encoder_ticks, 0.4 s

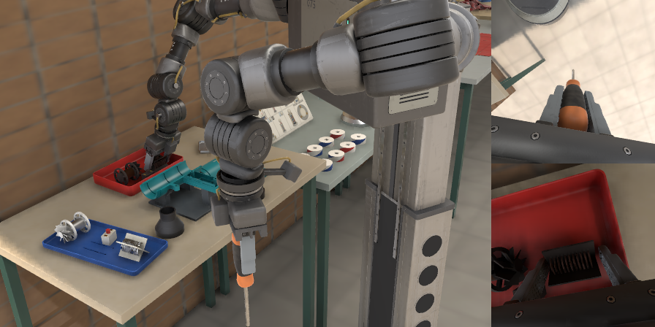R joints 68 68 -121 95 -36 -36 -7, 385 -597 26, 20 -36 -91, -87 -49 0, 74. L joints 109 45 -119 115 -70 7 147, 470 320 273, -1 -1 -100, 19 98 -1, 29. Torso joints 886. Base. Camera 739 986 791, -35 -83 -44, -91 40 -4
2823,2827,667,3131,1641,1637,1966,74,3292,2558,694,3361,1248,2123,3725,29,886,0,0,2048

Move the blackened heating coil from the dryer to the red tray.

2858,2857,683,3176,1587,1627,1974,74,3292,2558,694,3362,1248,2123,3726,0,886,0,0,2048
